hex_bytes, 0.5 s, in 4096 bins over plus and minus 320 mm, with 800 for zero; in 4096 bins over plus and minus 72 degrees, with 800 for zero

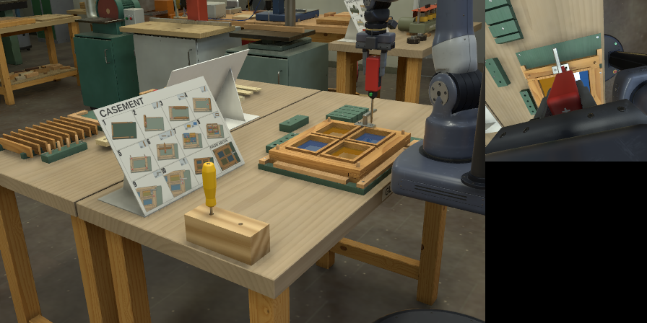R 399 395 1694, 0 100 0, 84 0 -54, 42. Base. Camera 642, -2 38 93, 100 4 0

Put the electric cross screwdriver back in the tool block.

7FB8007EE800800800B56800800800
